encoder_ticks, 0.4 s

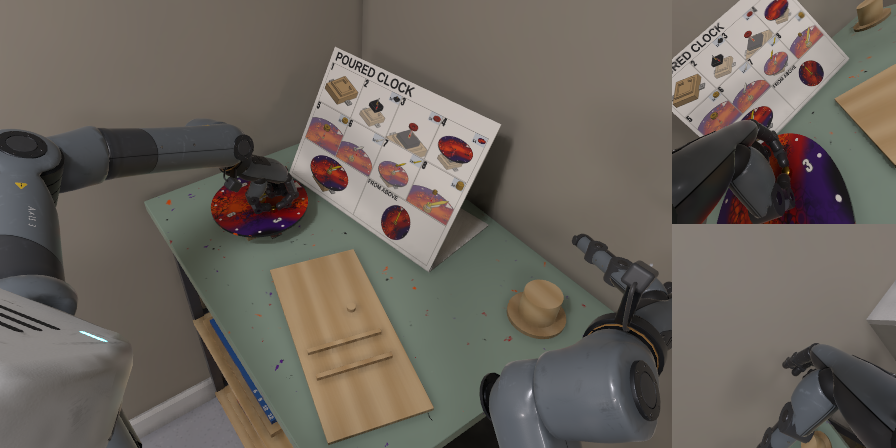R joints 36 24 -33 120 -5 -73 138, 636 -27 353, 67 73 -16, 70 -68 -21, 96, tips 17 -13 122, 29 106 123, 6 107 125, -18 107 121. L joints 43 93 -66 78 118 -32 -25, 559 593 48, 0 0 -100, -99 13 1, 1, tips 17 -32 107, 25 -56 109, 6 -44 68, -13 -40 60. Torso joints 679. Camera 129 -144 783, 46 57 -68, 77 -63 -1
2456,2318,1678,3412,1989,1215,3613,96,17,-13,122,29,106,123,6,107,125,-18,107,121,2532,3101,1299,2932,3388,1684,1767,1,17,-32,107,25,-56,109,6,-44,68,-13,-40,60,679

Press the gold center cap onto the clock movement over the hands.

2456,2318,1678,3412,1989,1215,3613,96,17,-13,122,29,106,124,6,107,125,-18,107,121,2538,3114,1305,2942,3385,1673,1775,0,18,-36,106,25,-52,107,6,-45,65,-13,-41,59,679
